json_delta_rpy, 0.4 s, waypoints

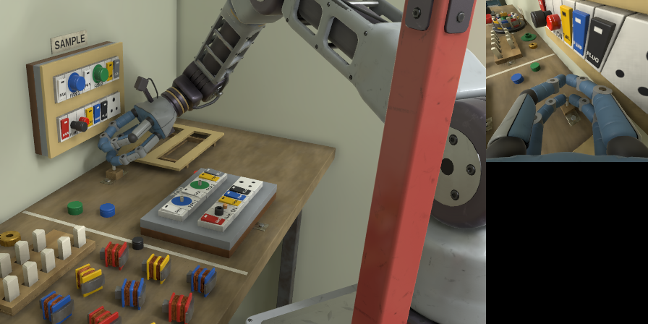R 957 212 838, -16 87 -47, 98 18 0, 0, tips 18 -7 147, 18 5 147, -18 10 147, -18 -9 147. Base. Camera -35 469 1265, 80 -45 -40, -47 -88 5

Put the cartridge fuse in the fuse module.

{"arm": {"position": {"x": 2.3, "y": -13.7, "z": 11.9}, "thumb": {"thumb_x": 0.0, "thumb_y": 3.9, "thumb_z": -2.1}, "index": {"index_x": 0.0, "index_y": -6.0, "index_z": -3.0}, "middle": {"middle_x": 0.0, "middle_y": -5.3, "middle_z": -1.8}, "ring": {"ring_x": 0.0, "ring_y": 5.6, "ring_z": -1.9}}}
